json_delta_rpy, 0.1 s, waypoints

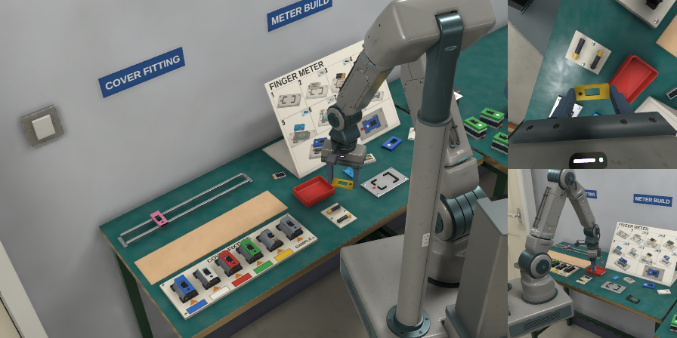R 419 127 80, 1 0 -100, 55 84 1, 59. Base. Camera -796 545 1174, 77 -11 -63, -21 -98 -8

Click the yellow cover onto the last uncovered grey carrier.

{"arm": {"position": {"x": -48.5, "y": 112.7, "z": 0.4}, "rotation": {"roll": 0.4, "pitch": 0.4, "yaw": -19.6}, "grip": 0.45}, "base": {"forward": -0.2, "left": 0.0, "turn_left": 0.0}}
